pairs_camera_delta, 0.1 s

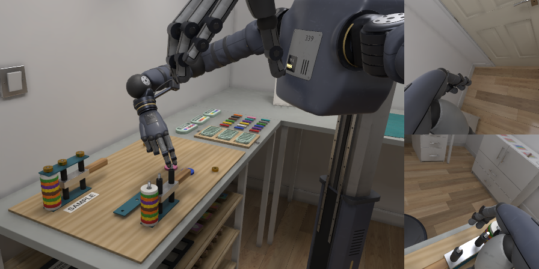R -97 60 994, 25 88 39, 25 33 -91, 77, tips 15 1 124, 24 92 125, 6 95 125, -10 41 66, -22 39 59. L 31 -73 378, -4 94 35, 95 -7 29, 96, tips 15 12 123, 21 -106 124, 4 -106 125, -13 -107 122, -28 -104 102. Camera 1423, 4 -94 -35

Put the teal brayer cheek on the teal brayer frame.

R: position x=-13 y=-2 z=-4 rotation rx=-0.9 ry=-7.2 rz=-0.2 grip=-18 thumb thumb_x=+0 thumb_y=+8 thumb_z=+0 index index_x=+0 index_y=-11 index_z=+0 middle middle_x=+0 middle_y=-12 middle_z=+0 ring ring_x=+0 ring_y=+0 ring_z=-1 little little_x=+0 little_y=+0 little_z=+0 | L: position x=+0 y=+0 z=+0
